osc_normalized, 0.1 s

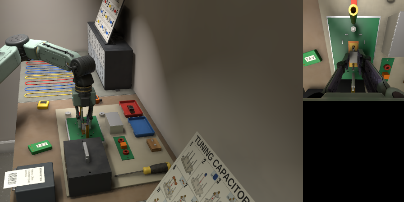R 609 34 73, 0 0 -100, 100 0 0, 21. Base. Camera 473 -1078 750, 31 84 -45, 95 -31 7

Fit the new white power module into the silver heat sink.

[0.000, -0.001, -0.002, 0.000, 0.000, 0.000, 0.44, 0.000, 0.000, 0.000]
